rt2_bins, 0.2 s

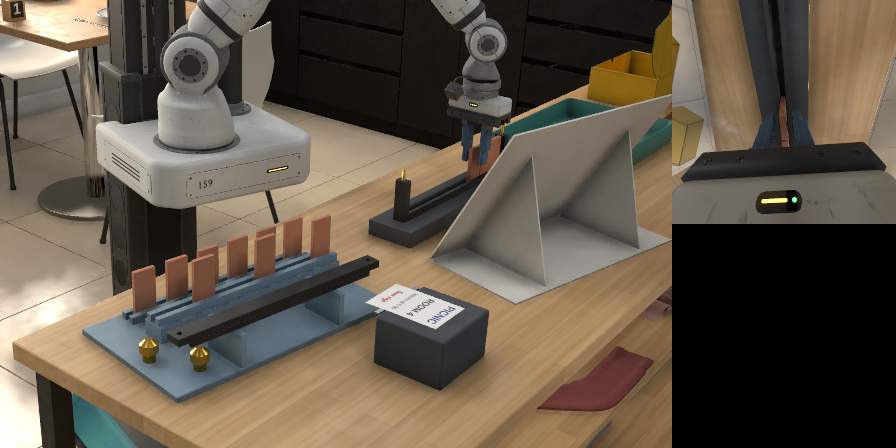R 387 422 88, 1 0 -100, -96 -29 -1, 24. Base. Camera 1706 -864 732, -74 54 -40, 58 82 4

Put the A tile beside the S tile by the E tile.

0 128 128 132 128 128 128 198 128 128 128
